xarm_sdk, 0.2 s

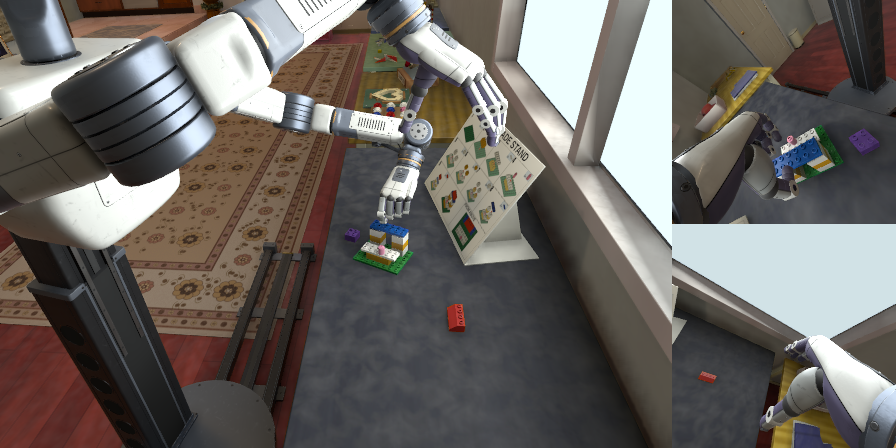R 620 76 491, 0 0 -100, 100 0 0, 96, tips 15 -12 123, 21 106 124, 4 106 125, -13 107 122, -28 104 102. L 473 408 97, -4 -12 -99, 20 97 -13, 25, tips 16 -19 107, 16 -75 107, 6 -43 73, -10 -40 62, -21 -39 57. Base. Camera 663 -511 734, -28 77 -57, 95 31 -6
right.set_servo_cartesian([619.7, 76.5, 491.0, -180.0, 0.0, 90.0])
right.set_gripper_position(850)
right.move_thumb(14.9, -12.0, 123.1)
right.move_index(21.1, 105.6, 124.2)
right.move_middle(3.9, 106.3, 125.3)
right.move_ring(-12.6, 106.7, 121.6)
right.move_little(-28.1, 104.4, 102.2)
left.set_servo_cartesian([473.3, 408.0, 97.0, -172.6, -0.6, 168.5])
left.set_gripper_position(220)
left.move_thumb(15.8, -19.1, 106.7)
left.move_index(16.4, -74.7, 107.3)
left.move_middle(6.2, -43.4, 72.8)
left.move_ring(-9.9, -40.2, 62.0)
left.move_little(-21.2, -38.8, 57.5)
base.move(0.0, 0.0, 0.0)

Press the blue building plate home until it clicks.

right.set_servo_cartesian([619.9, 76.3, 490.8, -180.0, 0.0, 90.0])
left.set_servo_cartesian([473.8, 408.4, 100.2, -170.8, -0.3, 168.5])
left.move_thumb(15.4, -19.1, 106.6)
left.move_index(16.5, -74.6, 107.4)
left.move_middle(6.2, -43.2, 74.3)
left.move_ring(-9.9, -40.2, 63.5)
left.move_little(-20.7, -39.0, 58.1)
base.move(0.1, -0.2, 0.0)
